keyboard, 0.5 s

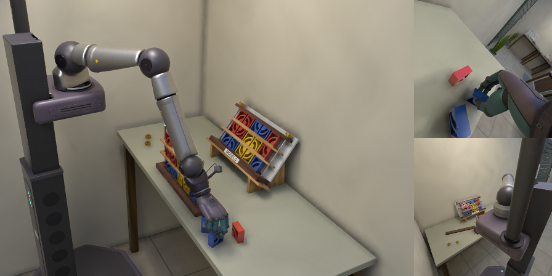R 65 908 1107, 2 100 -3, 68 -3 -73, 18, tips 15 29 124, 23 62 125, 6 63 125, -10 41 63, -21 40 56. Base. Camera 960, 2 45 89, 100 -4 0

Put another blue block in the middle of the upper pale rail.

> a12 r43 s2 q4 x15 thumb 0 2 0 index 0 -1 0 middle 0 -2 0 ring 0 0 -4 little 0 1 -3
